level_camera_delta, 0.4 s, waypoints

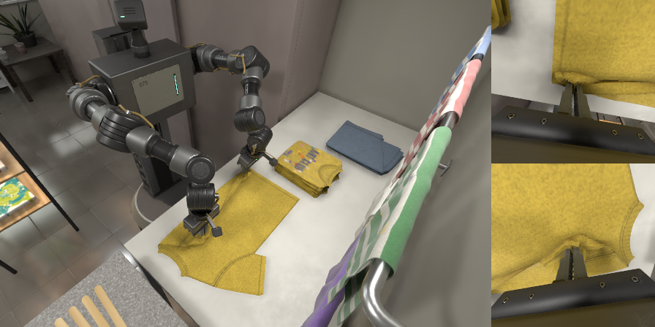R -113 787 444, -7 100 5, -64 0 -77, 4. L 31 787 729, -20 97 16, -64 0 -77, 6. Base. Camera 1649, 3 72 70, 100 -4 0

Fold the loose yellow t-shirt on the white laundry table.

R503500497499500499509 L502500497499500499513 B500500500
